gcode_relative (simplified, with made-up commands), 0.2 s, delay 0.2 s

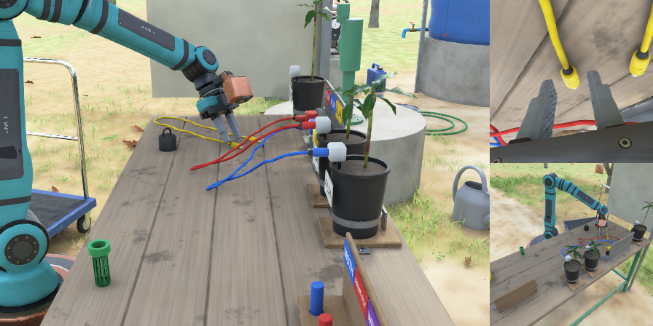R 609 215 31, 40 -41 -82, 72 70 0, 32. Camera 613 -1231 495, 2 94 -35, 100 -2 -1

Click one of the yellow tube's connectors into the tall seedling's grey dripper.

G4 P0
